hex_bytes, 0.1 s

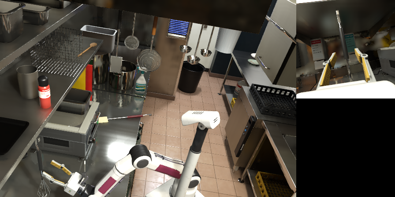R -360 1083 893, -90 -38 22, 23 0 97, 70. Camera 1342, 8 54 84, 99 -14 0

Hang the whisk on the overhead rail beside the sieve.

7C98048847F17F07FE9A2
